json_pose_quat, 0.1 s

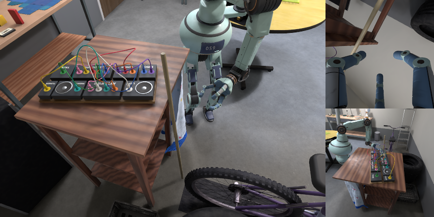R 479 -170 810, 57 -82 -4, 82 57 0, 69, tips 0 -43 146, 37 21 146, -37 22 146. Base. Camera 1029 -449 1478, -63 7 -77, 17 98 -5
{"arm": {"position": [0.479, -0.170, 0.810], "rotation": [0.615, 0.336, 0.637, -0.322], "gripper": 0.069, "thumb": [0.000, -0.043, 0.146], "index": [0.037, 0.021, 0.146], "middle": [-0.037, 0.022, 0.146]}, "base": [0.000, 0.000, 0.000]}

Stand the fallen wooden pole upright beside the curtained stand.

{"done": true}
